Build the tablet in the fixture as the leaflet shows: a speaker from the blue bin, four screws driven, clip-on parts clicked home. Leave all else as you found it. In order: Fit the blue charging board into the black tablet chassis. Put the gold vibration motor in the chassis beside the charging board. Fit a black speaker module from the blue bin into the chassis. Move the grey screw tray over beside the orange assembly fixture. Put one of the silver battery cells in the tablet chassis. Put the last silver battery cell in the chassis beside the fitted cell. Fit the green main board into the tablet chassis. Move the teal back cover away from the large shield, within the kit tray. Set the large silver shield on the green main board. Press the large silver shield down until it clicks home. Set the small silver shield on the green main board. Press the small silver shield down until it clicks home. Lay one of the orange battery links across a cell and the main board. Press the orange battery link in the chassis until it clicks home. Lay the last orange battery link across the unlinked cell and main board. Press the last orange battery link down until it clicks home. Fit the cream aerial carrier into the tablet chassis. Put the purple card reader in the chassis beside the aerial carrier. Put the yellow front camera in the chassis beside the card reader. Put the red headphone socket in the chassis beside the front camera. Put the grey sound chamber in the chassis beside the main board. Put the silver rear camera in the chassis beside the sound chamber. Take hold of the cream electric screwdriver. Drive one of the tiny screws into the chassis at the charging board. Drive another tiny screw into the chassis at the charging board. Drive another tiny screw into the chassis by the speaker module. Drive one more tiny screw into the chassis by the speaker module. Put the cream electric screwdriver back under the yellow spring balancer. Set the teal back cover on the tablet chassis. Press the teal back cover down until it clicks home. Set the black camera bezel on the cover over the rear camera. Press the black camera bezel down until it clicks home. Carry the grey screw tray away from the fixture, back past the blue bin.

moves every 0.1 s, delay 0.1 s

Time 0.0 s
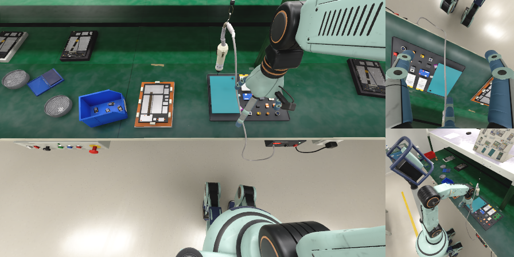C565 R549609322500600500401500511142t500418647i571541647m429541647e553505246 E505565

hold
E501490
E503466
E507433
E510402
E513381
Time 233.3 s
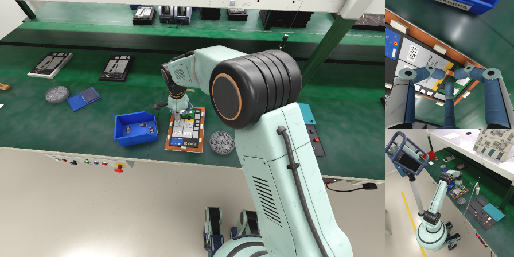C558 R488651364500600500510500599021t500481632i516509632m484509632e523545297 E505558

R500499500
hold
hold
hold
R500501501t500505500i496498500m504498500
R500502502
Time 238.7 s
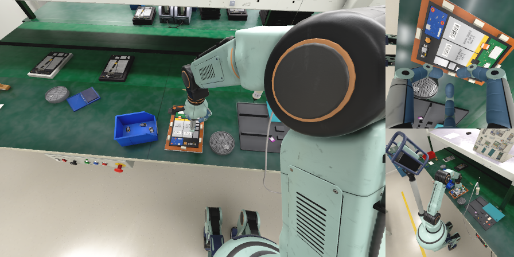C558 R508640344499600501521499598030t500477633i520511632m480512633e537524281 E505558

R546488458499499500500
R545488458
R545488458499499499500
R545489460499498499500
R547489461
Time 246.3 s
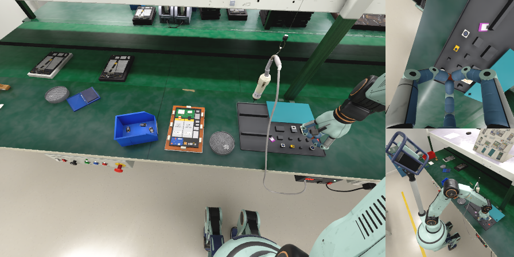C558 R617637322500600501511499599009t500488632i511506632m489506632e576521273 E505558

R457471464
R456472465
R453474470
R448477477
R443484489
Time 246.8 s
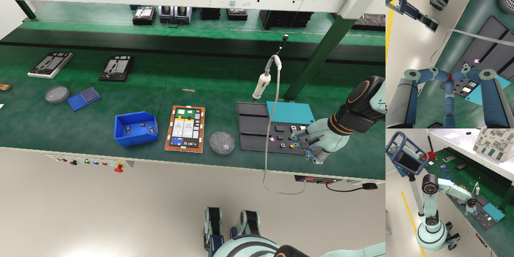C558 R592622305501600501511499599009t500488632i511506632m489506631e556507248 E505558

R439490500
R437496510m504500498
R438500517
R441504522
R442509527
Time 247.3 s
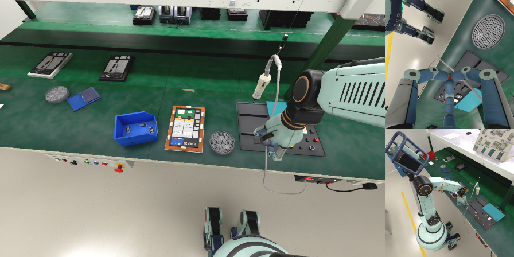C558 R560619308501600500511500599009t500488632i511506632m489506631e553505237 E505558

R445514533
R449518538
R452521541
R456522541
R456523542501500502500m505500498
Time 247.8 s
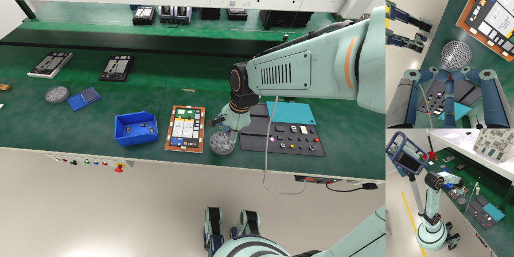C558 R534627327501600499511501599009t500488632i511506632m489506631e550510259 E505558

R456523542
R457523542
R456524543
R456524542
R459524539
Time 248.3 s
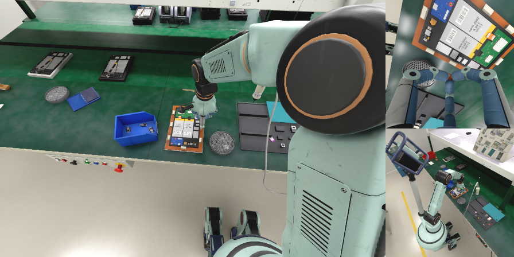C558 R511639350500600499511501599009t500488632i511506632m490506632e538525283 E505558

R469527530
R481528519
R491523510
R497515504
R499508501
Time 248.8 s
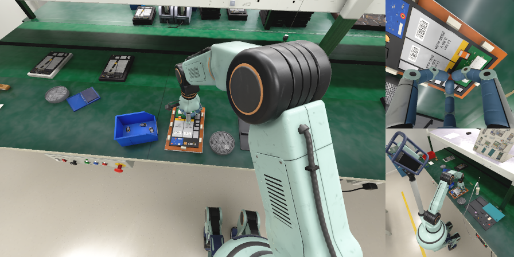C558 R499652362500600500511500599009t500488632i511506632m490506632e529541296 E505558

hold
R500501500
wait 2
R499501500
R499502500500501500500
Ri496499497
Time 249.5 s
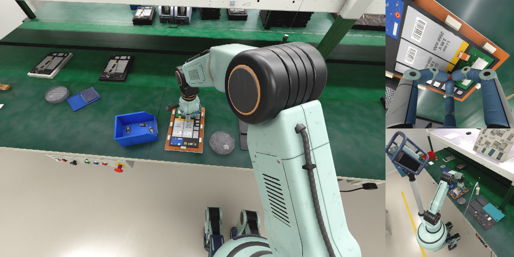C558 R499653362500600500511500599009t500488632i511506632m490506632e529542297 E505558

R500501500
R500502499
R500503499
R500502500m504499497
R500502500
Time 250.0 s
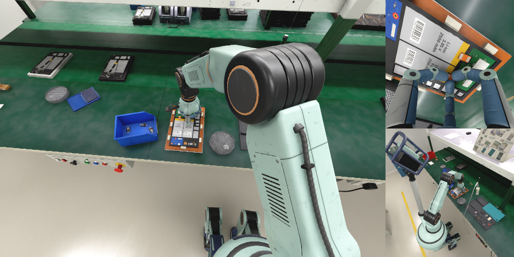C558 R499655362500600500512500599009t500488632i511506632m490506632e528542297 E505558

Ri496499498
Ri497499498m503500498
Ri499500499m501500499
Rt500499500i501500500m499500500
Rt500496500i503502500m497502500
Rt500494500i505503500m495503500
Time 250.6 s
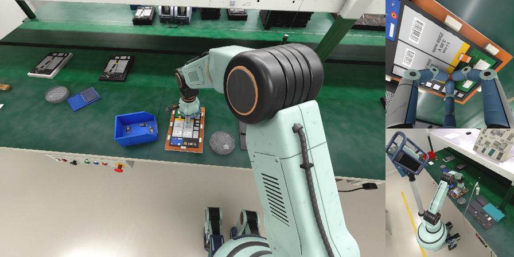C558 R499655362500600500512500599009t500488632i511507631m490506631e528542297 E505558

Ri503502500m496502500
hold
Rt500499501i501500501m498501501
Rt500499501
Ri501501501
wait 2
R500499500
R500497500
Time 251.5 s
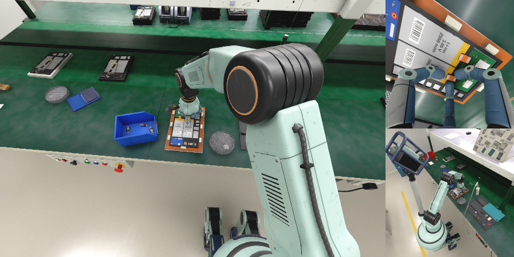C558 R499655362500600500512500599021t500482632i516509632m484509632e528542297 E505558

R500494500
R500492500
R500491500
R500491500
R500494500
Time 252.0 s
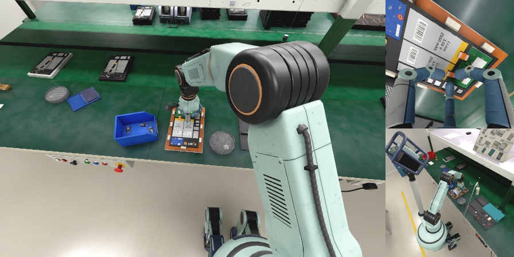C558 R499652362500600500512500599021t500482632i516510632m484509632e529541296 E505558

R500497500
hold
hold
hold
R500502502t500505500i496497500m504498500
R501503504
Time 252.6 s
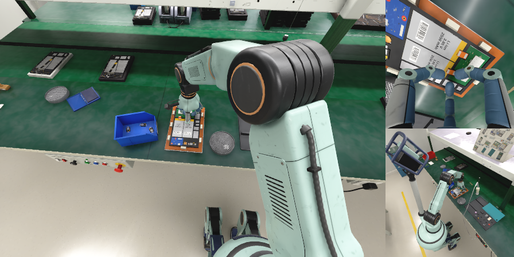C558 R499650362500600500512500599021t500482632i516510632m484509632e529540296 E505558

R501504503t500505500i496497500m504498500
R500505501t500504500i496498500m504497500
R500506500t500504500i496498500m504497500
R500507500t500501499i497498498m503498498
R500506500t500507495i489494492m510494492
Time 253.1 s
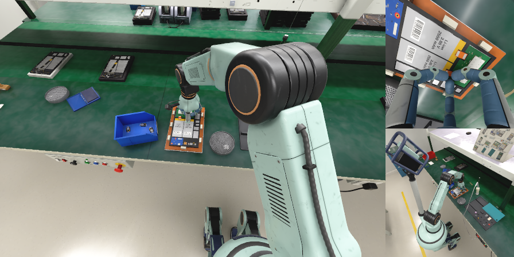C558 R499652363500600500512500599007t500489632i510506633m490506632e529542297 E505558

R500504500t500503498i496498497m504498497
R500502500t500507496i491495494m509495494
R500502500500502500500t500503499i496498498m504498498
R500502500500510500500t500499501i501501501m499501502
R500501500500518500500t500498502i502501502m498501503
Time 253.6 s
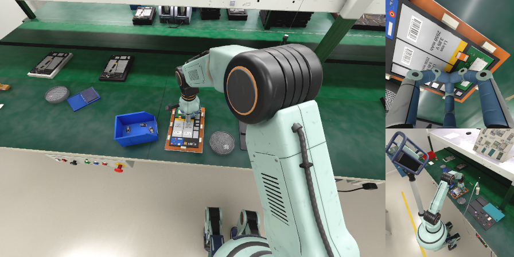C558 R499655363500600500513500599000t500492631i506503630m494503630e528543298 E505558

R500500500500514500500i502501502
R500501500
R500504500
R500507500m499501501
R500511500t500499501
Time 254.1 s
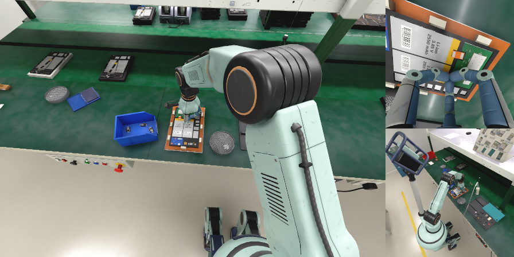C558 R499655363500600500530500595002t500491632i508504632m492504632e528543298 E505558

R500514500t500499502i501501502
R500514499t500499502i500500501m500501501
Rt500503500i496498498m505498498
Rt500507496i490494493m510494493
Rt500510493i485491488m515491488
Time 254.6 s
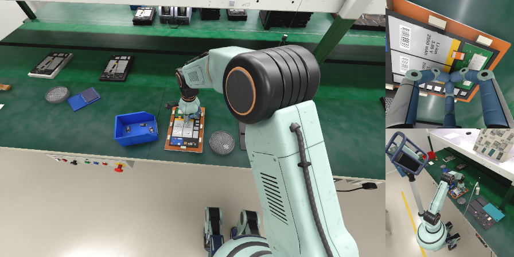C558 R499656364499600501530499595002t500491630i507504630m492504630e528543299 E505558

Rt500511493i484490487m517491487
Rt500512492i483490486m518490486
Rt500510494i485491488m516492488
Rt500510495i486491489m515492489
R500510500t500509495
R500504500i487492490m514492490
R500498499t500508495m514493490
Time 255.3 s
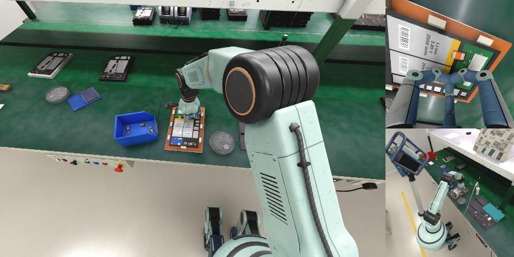C558 R499656364500600501530499595000t500493628i505503629m494503629e528544299 E505558

R500494499t500504498i492495494m509496494
R500492500t500495501i503501499m498502499
R500491500t500489503i510506502m491506502
R500491500i510506502m491506502
R500492498i508505503
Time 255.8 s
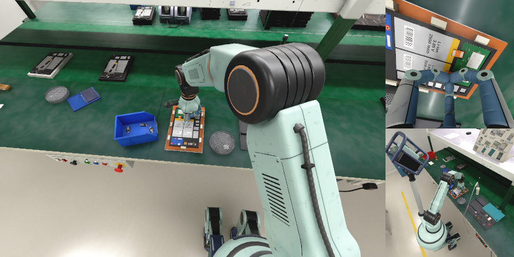C558 R499653363500600500530500595005t500489630i508505630m491505630e529542297 E505558

R500494497
hold
R500499499t500499500
hold
hold
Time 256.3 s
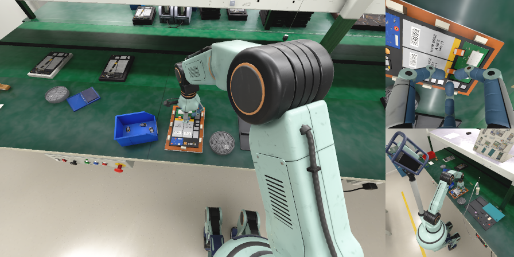C558 R499650362500600500530500595021t500482632i516509632m484509632e529540296 E505558

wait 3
R505490495t500489500i509505500m490506500
R512480487
R523479473500499500500t500492500
R534483462500498500500
R539486457
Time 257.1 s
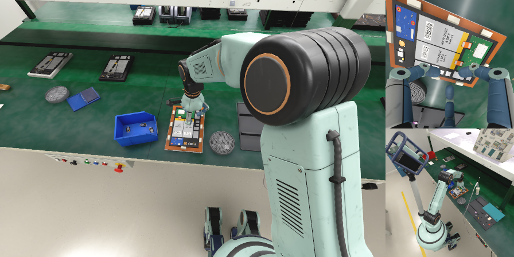C558 R504644356500600501530499596040t500471632i524514633m476514632e533532290 E505558

R540487455499498500500
R541487455
R540487456499498499500
R540487456499498499500
R540488456499498499500
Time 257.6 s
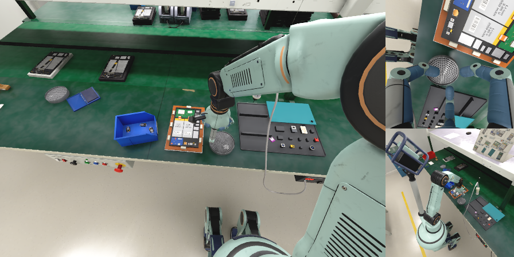C558 R525636331499600501526499597042t500471632i525514633m474515632e546515269 E505558

R541488457499498499500
R543488457499498499500
R545490462499498499500
R550492466
R554495472499498499500
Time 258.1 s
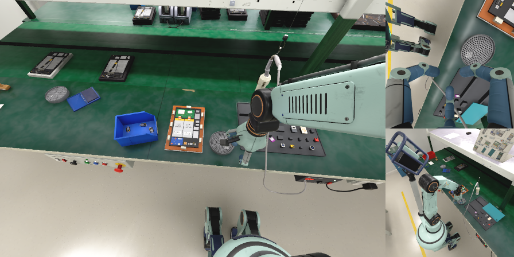C558 R548630308499600501522499597042t500471632i525514633m474515632e553507245 E505558

R557497477499498499500
R559500484499498499500
R560502490499498499500
R561505502499498498500
R558508515499498498500
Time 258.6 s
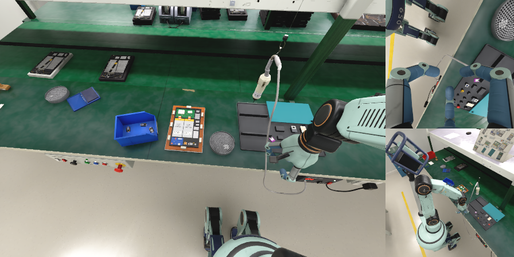C558 R578629296498600501519499598043t500471632i525514633m474515632e552506240 E505558

R551512529
R543514540500498499500
R538515546
R537516549500498499500
R536517549500498499500
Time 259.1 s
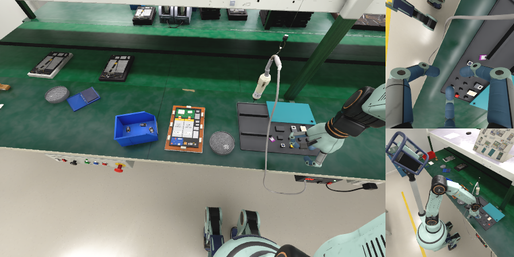C558 R604635311499600500515500599043t500471632i525514633m474515632e566513262 E505558

R536517549501498499500
R536516549501498499500
R535516548501498499500
R527518537
R519519526501499499500
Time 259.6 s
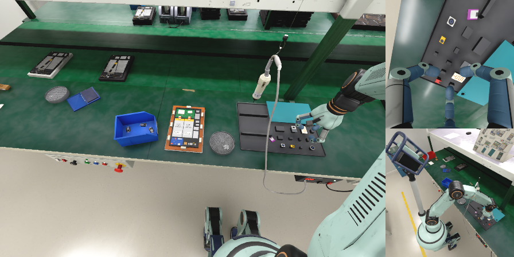C558 R623643336499600499512501599043t500471632i525514633m474515632e581529282 E505558

R511516514
R504512506
R501507502
hold
hold
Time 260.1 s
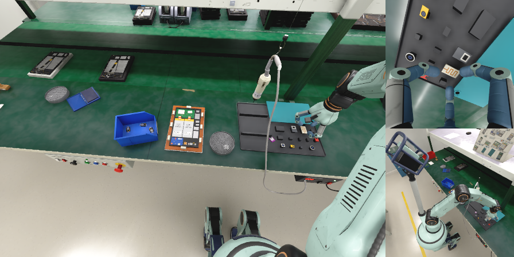C558 R629650344500600500511500599043t500471632i525514633m474515632e586537288 E505558

hold
hold
R500505499t500505500i496498500m504498500
R501509499
R501510500m504498500
R501508501t500501499i498499499m502499499
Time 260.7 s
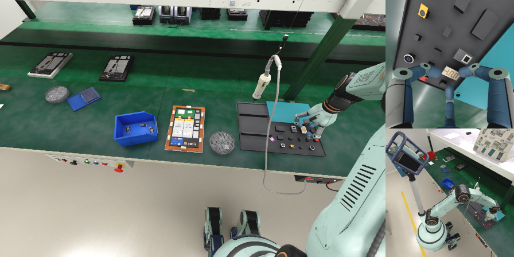C558 R629653343500600500511500599036t500475633i522513633m477514632e586538289 E505558

R500506500t500498500i500499500m499500500
R500505500t500500499i497498499m502498499
R500504500t500502499i495497498m504497498
R500503500t500500501i500501500m500500501
R500502500t500500501i502501501m499501501
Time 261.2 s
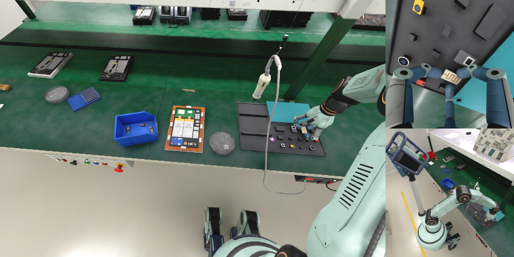C558 R629656343500600500511500599030t500476631i519511632m480511631e587540290 E505558

Rt500500501
hold
Rt500505500i496498501m504498501
Rt500506500
Ri496498500m504498500
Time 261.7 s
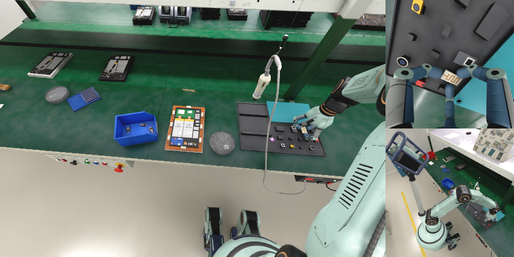C558 R629656343500600500511500599030t500477633i520511632m480512632e587540290 E505558

Rt500504500i495497500m505497500
Rt500499499i498499498m502499498
Rt500501498i496497497m504497497
Ri495497496m505498496
hold
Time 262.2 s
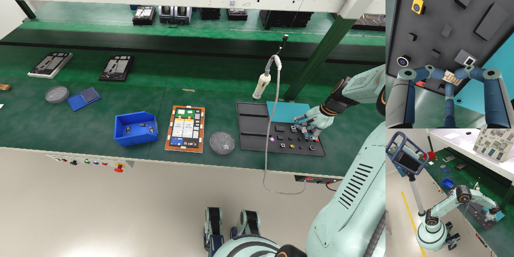C558 R629656343500600500511500599022t500481632i516509632m483509632e587540290 E505558

Ri496499498
hold
hold
R500500500
R500499500
R500498500
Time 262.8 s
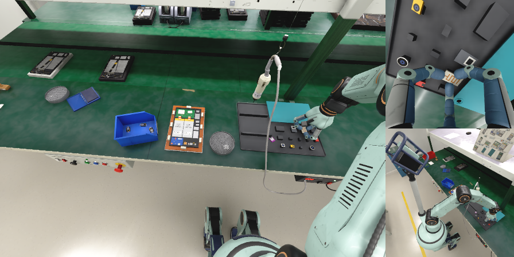C558 R629656343500600500511500599022t500481631i516508632m483509632e587540290 E505558

R500498500
R500497500
R500496500
R500493500
R500491500i495499498m504499498
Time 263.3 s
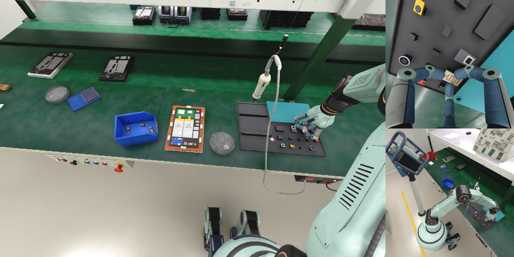C558 R629655343500600500511500599022t500481632i516508632m483509632e587539289 E505558

R500490500
R500490500
R500493500
hold
hold
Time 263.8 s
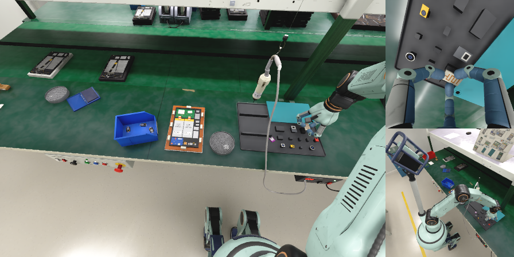C558 R629650343500600500511500599022t500481632i516508632m483509632e586537288 E505558

hold
hold
R495489493
R488479484
R477476470
R468481457
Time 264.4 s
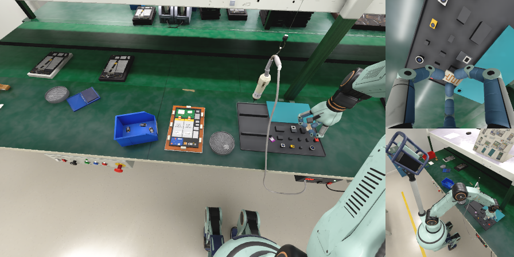C558 R625644339500600500511500599022t500481632i516508632m483509632e583532285 E505558

R464483452
R463484451i495500497
R463484450
R463484450499499501500
R460484451
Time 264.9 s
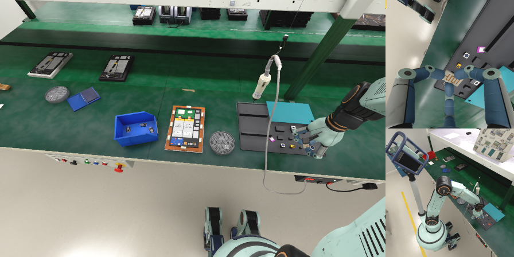C558 R605635313500600501511499599022t500481631i516509632m483509632e568515265 E505558

R456485456
R449488467
R443491481
R438494496
R438497508499499501500
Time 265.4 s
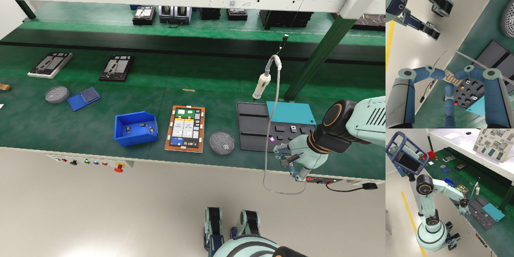C558 R578629296501600501510499599022t500481631i516509632m483509632e552506241 E505558

R437501517
R438504523
R440508528
R443512531
R446515534
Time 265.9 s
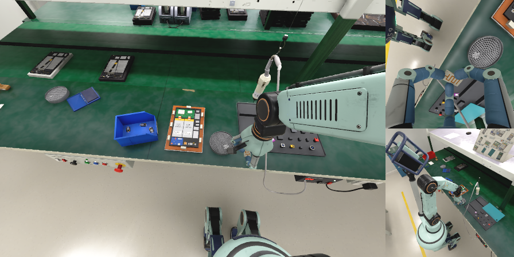C558 R546631307501600499509500600022t500481631i516509632m483509632e553506245 E505558

R448517537501499502500
R449519539
R450519540
R450520540i496499498
R453521538m505499498
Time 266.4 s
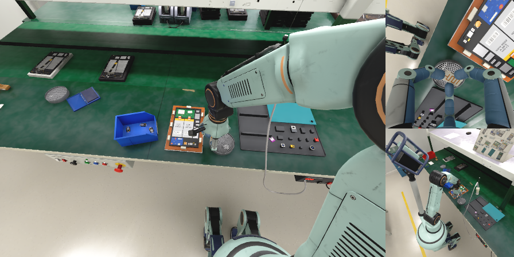C558 R520640328501600500509500600022t500481631i516509632m483509632e544515269 E505558

R463524529
R475526519
R488522510
R495516504
R499508501
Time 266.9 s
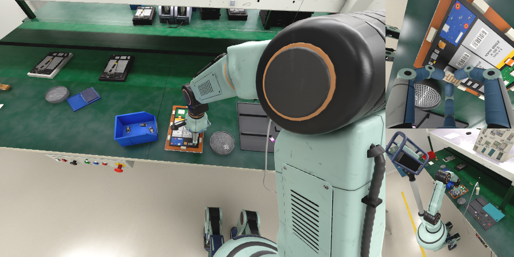C558 R506652339500600500508500600021t500481631i516509632m483509632e534527284 E505558

hold
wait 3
R499500500
R499501499500501500500
hold
R500501500
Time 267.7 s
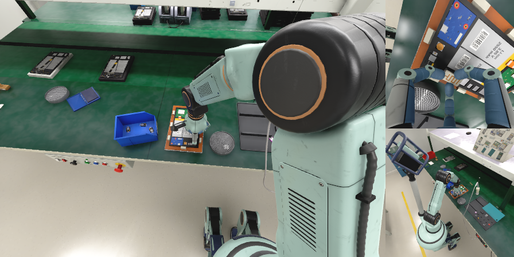C558 R505653339500600500509500600021t500481631i516509632m483509632e533528286 E505558

R500502500
R500503500
Rm505499497
R500502500
hold
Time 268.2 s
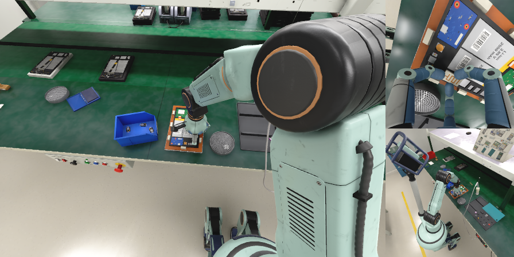C558 R505654339500600500509500600021t500481631i516509632m483509632e533529286 E505558

Ri497500499m504499498
Rt500501500i499500500m501500500
Rt500499500i501501500m499501500
Rt500496500i503502500m497502500
Rt500495500i504502500m496502500
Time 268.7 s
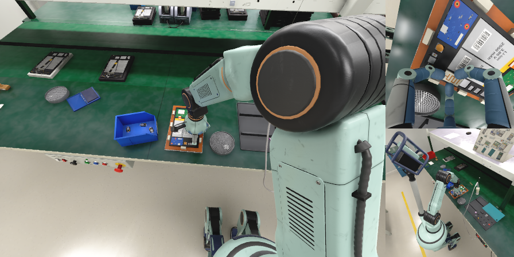C558 R505655339500600500509500600022t500481632i516509632m483509632e533529286 E505558

hold
Ri502502500m498501500
Rt500499501i502501500m499501500
Rt500499501
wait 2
R500499500
R500497500
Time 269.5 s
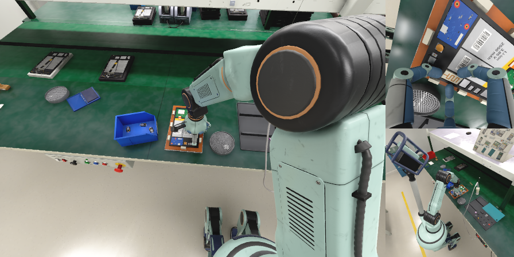C558 R505655339500600500509500600033t500476632i521512632m479512632e533529286 E505558

R500494500
R500492500
R500491500
R500490500
hold
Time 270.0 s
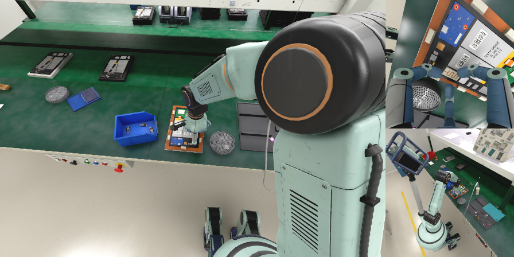C558 R505651339500600500509500600033t500476632i521512632m479512632e534528285 E505558

R500498500
hold
hold
hold
R501502502499487498500i499500500
R502504503498474496500
